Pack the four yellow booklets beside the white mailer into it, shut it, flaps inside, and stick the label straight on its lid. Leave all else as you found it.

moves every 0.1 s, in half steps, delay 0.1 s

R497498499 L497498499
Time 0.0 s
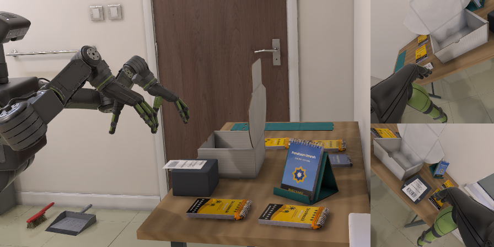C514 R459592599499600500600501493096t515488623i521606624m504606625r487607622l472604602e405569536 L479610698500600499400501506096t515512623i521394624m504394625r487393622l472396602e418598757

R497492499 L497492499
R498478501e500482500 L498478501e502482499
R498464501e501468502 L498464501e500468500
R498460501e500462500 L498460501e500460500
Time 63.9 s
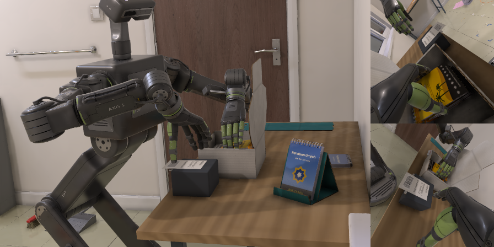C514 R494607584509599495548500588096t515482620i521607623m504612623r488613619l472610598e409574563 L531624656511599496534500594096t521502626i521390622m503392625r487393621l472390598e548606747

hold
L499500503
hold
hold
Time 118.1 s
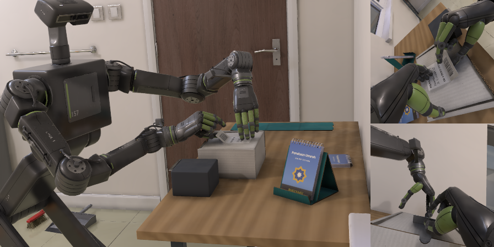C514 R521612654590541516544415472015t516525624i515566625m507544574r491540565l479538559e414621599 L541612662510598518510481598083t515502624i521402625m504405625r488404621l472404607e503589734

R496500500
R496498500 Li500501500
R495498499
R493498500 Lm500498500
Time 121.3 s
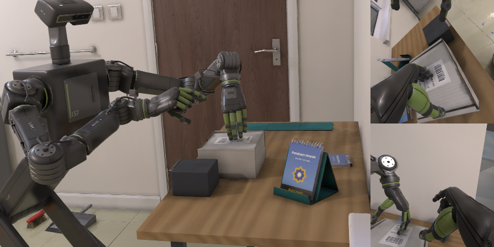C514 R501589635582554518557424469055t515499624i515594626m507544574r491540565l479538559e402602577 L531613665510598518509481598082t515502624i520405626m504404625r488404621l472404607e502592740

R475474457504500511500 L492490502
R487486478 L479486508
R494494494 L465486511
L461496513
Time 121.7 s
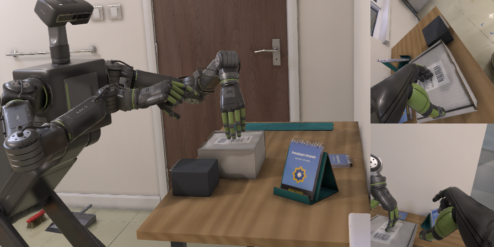C514 R496583625577560520563430467055t515499624i515594625m507544574r491540565l479538559e393592569 L528611666510598519509480598082t515502624i521405625m504404625r488404621l472404607e502592742

L465508511
L476514507
L489514502
L497510502
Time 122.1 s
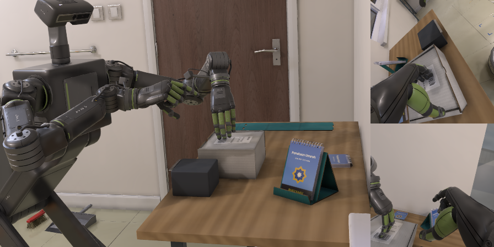C514 R496583625578560519563430467055t515499624i515594625m507544574r491540565l479538559e393592569 L522613668510598519509480598083t515502624i521405625m504404625r488404621l472404607e501594745

hold
L498506501i500500501
hold
hold
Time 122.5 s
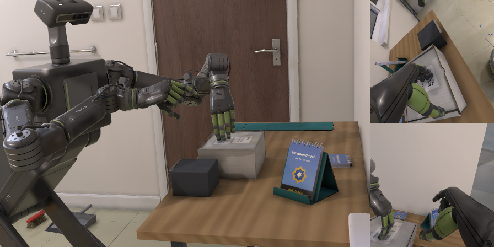C514 R496583625578560519563430467055t515499624i515594625m507544574r491540565l479538559e393592569 L522613668510598518509481598082t515502624i521405625m504405625r488404621l472404607e501594746

Lm499500500
Li501499500
Li501498500
hold
Lm501500500
L499500503i501498499
L500486507
L500466512i501498499
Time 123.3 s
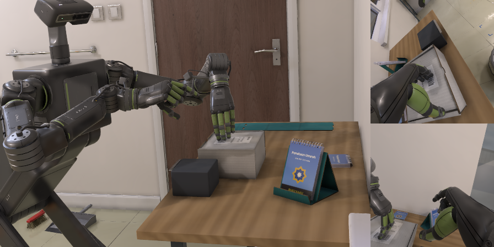C514 R496583625577560519563430467055t515499624i515594625m507544574r491540565l479538559e393592569 L522613668510598518509481598082t515502624i521404625m504404625r488404621l472404607e501594745

L500444516i499500500
L499438531i499501500
L501440553
L503450572
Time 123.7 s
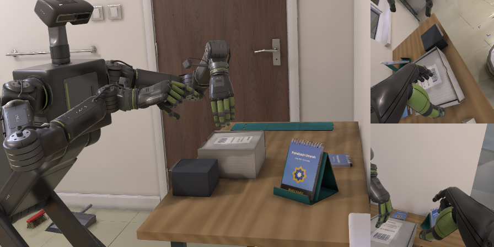C514 R496583625578560520563430467055t515499624i515594625m507544574r491540565l479538559e393592569 L523602673510598519509480598083t515502624i521404625m504404625r488404621l472404607e502590746

L505454585e493470564
L506454589e488464574
L505454592e484470567
L505460580e484474556
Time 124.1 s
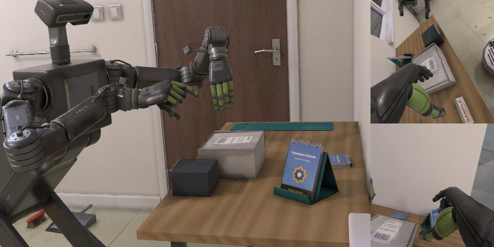C514 R496583625578560519563430467055t515499624i515594625m507544574r491540565l479538559e393592569 L524592692511598519509480598082t515502624i521405625m504404625r488404621l472404607e500583760

L503470561e485472546
L501482537e489480529
L499490514e495490512
Le499496503
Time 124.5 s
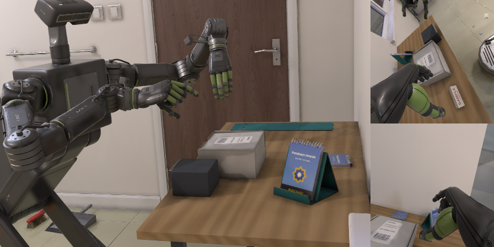C514 R496583625578560519563430467055t515499624i515594625m507544574r491540565l479538559e393592569 L525587704510598519509480598082t515502624i521405625m504404625r488404621l472404607e496578770

hold
hold
hold
hold
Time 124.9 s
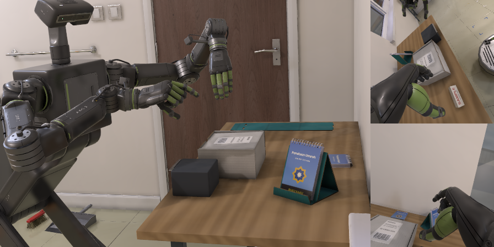C514 R496583625577560519563430467055t515499624i515594625m507544574r491540565l479538559e393592569 L525587704510598519509480598082t515502624i521405625m504404625r488404621l472404607e496577771

hold
hold
hold
hold
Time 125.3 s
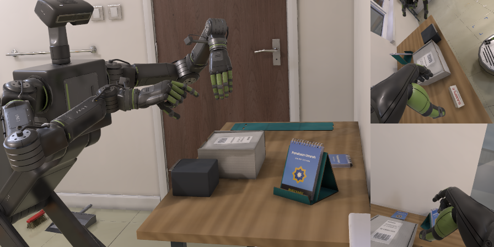C514 R496583625577560519563430467055t515499624i515594625m507544574r491540565l479538559e393592569 L525587704510598519509480598082t515502624i521405625m504404625r488404621l472404607e496577771

hold
hold
hold
hold
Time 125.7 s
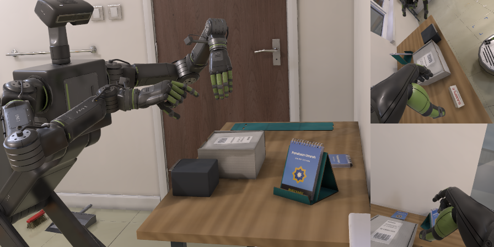C514 R496583625577560519563430467055t515499624i515594625m507544574r491540565l479538559e393592569 L525587704510598519509480598082t515502624i521405625m504404625r488404621l472404607e496577771

done
